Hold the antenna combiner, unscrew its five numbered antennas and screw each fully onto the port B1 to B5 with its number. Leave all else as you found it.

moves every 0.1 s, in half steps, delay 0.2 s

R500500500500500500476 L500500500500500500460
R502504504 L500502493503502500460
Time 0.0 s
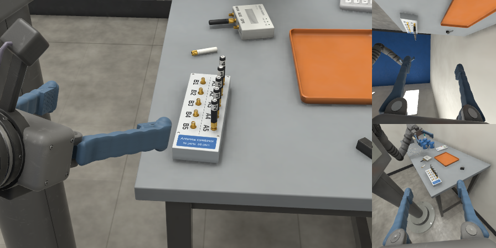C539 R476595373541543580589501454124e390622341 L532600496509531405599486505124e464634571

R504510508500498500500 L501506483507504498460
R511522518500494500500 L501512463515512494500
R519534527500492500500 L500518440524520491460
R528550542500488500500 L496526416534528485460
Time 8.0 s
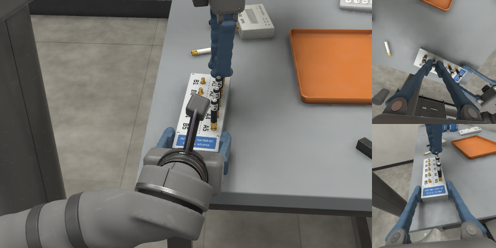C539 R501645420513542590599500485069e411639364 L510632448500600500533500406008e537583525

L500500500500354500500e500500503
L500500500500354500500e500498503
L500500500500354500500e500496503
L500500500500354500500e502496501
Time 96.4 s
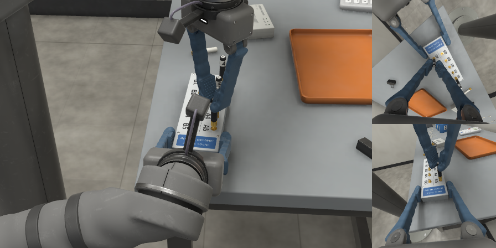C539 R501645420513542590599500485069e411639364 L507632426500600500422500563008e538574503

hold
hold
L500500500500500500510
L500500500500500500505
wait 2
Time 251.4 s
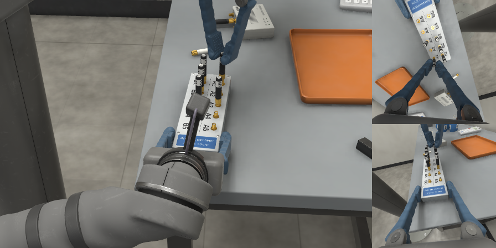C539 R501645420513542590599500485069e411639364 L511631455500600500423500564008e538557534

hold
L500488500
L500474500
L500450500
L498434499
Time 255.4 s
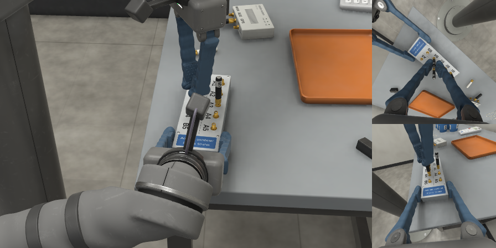C539 R501645420513542590599500485069e411639364 L500632434500600500478500598008e539553507

L500502500500642500500
L500502500500642500500
L500502500500642500500
L500502500500642500500
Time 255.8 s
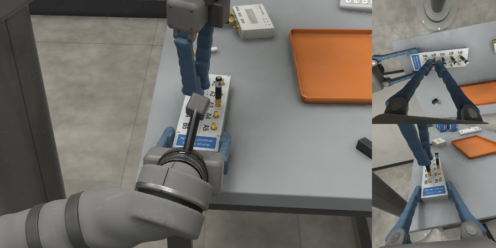C539 R501645420513542590599500485069e411639364 L500632434500600500559500580008e538547506

L500502500500644500500
L500502500500642500500
L500502500500642500500
L500502500499642502500
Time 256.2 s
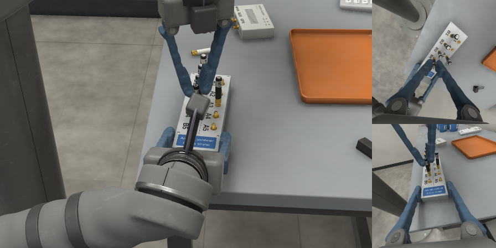C539 R501645420513542590599500485069e411639364 L500632434500600500600500497008e537541504

L500502500499642502500
L500502500500642500500e490468493
L500502500498642499500e490468490
L500502500500644500500
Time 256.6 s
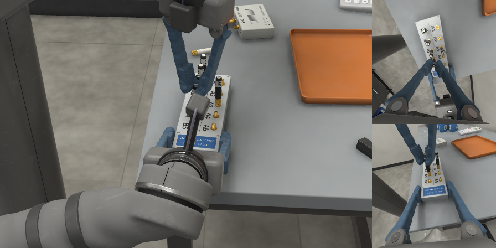C539 R501645420513542590599500485069e411639364 L500632434500600500571500430008e535536504

L500502500500644500500
L500502500500642500500
L500502500500642500500
L500502500500642500500
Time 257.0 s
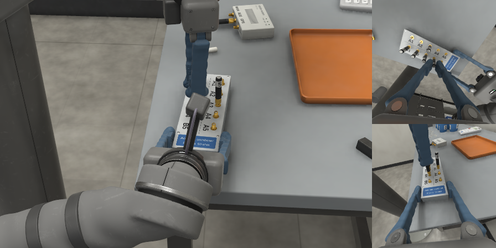C539 R501645420513542590599500485069e411639364 L500632434500600500493500400008e534531502

L500502500500642500500
L500502500498634499500
L500502500500594500500
L500502500500550500500
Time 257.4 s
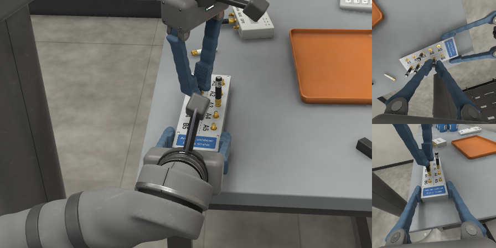C539 R501645420513542590599500485069e411639364 L500632434500600500415500447008e532528501

hold
hold
hold
L500502500500498500510
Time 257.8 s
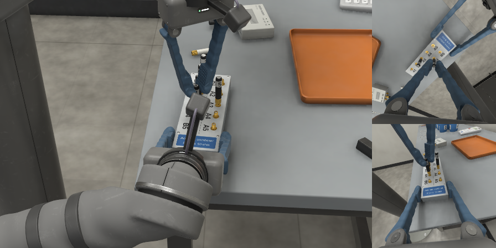C539 R501645420513542590599500485069e411639364 L500632434500600500409500458008e532528501

L500502500500498500505
hold
hold
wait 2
L500498500500492500500
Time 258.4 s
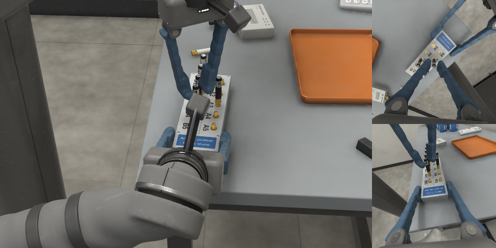C539 R501645420513542590599500485069e411639364 L500632434500600500409500458014e532528501

L500498500500452500500
L500498500500406500500
L500498500500374500500
L500498500500362500500
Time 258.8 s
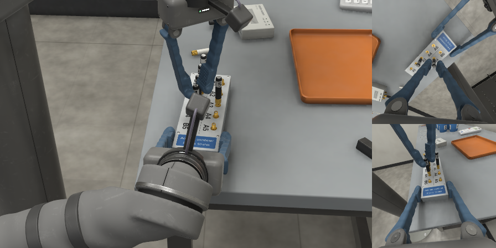C539 R501645420513542590599500485069e411639364 L500632434500600500417500445013e532529501

L500498500500358500500
L500500500500358500500
L500500500500358500500e506516505
L500500500500358500500
